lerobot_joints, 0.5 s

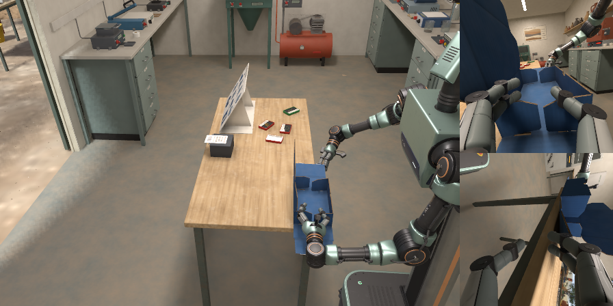R joints -21 50 78 129 -68 -113, 369 -361 789, 37 84 -40, 16 37 92, 36, tips 0 -27 145, 12 26 147, -12 26 146. L joints 8 4 76 94 -93 -15, 450 32 883, -3 -100 1, -99 3 -17, 47, tips 0 32 145, 12 -34 147, -12 -32 146. Torso joints 702. Base. Camera 624 1211 1955, 11 -82 -56, -99 -10 -4
{"right_j1.pos": -21.3, "right_j2.pos": 50.2, "right_j3.pos": 78.0, "right_j4.pos": 129.1, "right_j5.pos": -67.9, "right_j6.pos": -113.1, "right_grip.pos": 28, "right_thumb_x.pos": 0.0, "right_thumb_y.pos": -26.9, "right_thumb_z.pos": 145.4, "right_index_x.pos": 11.5, "right_index_y.pos": 25.7, "right_index_z.pos": 146.8, "right_middle_x.pos": -11.5, "right_middle_y.pos": 26.3, "right_middle_z.pos": 146.4, "left_j1.pos": 8.3, "left_j2.pos": 3.9, "left_j3.pos": 76.4, "left_j4.pos": 94.1, "left_j5.pos": -92.7, "left_j6.pos": -14.9, "left_grip.pos": 38, "left_thumb_x.pos": 0.0, "left_thumb_y.pos": 31.7, "left_thumb_z.pos": 145.2, "left_index_x.pos": 11.5, "left_index_y.pos": -33.8, "left_index_z.pos": 146.6, "left_middle_x.pos": -11.5, "left_middle_y.pos": -32.0, "left_middle_z.pos": 146.3, "t1.pos": 701.8, "forward.pos": 0.0, "left.pos": 0.0, "turn_left.pos": 0.0}

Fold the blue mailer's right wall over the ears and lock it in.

{"right_j1.pos": -24.9, "right_j2.pos": 73.8, "right_j3.pos": 104.9, "right_j4.pos": 109.7, "right_j5.pos": -56.7, "right_j6.pos": -80.9, "right_grip.pos": 29, "right_thumb_x.pos": 0.0, "right_thumb_y.pos": -27.1, "right_thumb_z.pos": 145.4, "right_index_x.pos": 11.5, "right_index_y.pos": 26.3, "right_index_z.pos": 146.9, "right_middle_x.pos": -11.5, "right_middle_y.pos": 25.6, "right_middle_z.pos": 146.8, "left_j1.pos": 8.4, "left_j2.pos": 4.0, "left_j3.pos": 75.2, "left_j4.pos": 93.9, "left_j5.pos": -92.6, "left_j6.pos": -15.2, "left_grip.pos": 41, "left_thumb_x.pos": 0.0, "left_thumb_y.pos": 34.5, "left_thumb_z.pos": 145.6, "left_index_x.pos": 11.5, "left_index_y.pos": -33.9, "left_index_z.pos": 146.5, "left_middle_x.pos": -11.5, "left_middle_y.pos": -34.1, "left_middle_z.pos": 147.0, "t1.pos": 700.8, "forward.pos": 0.0, "left.pos": 0.2, "turn_left.pos": 0.0}
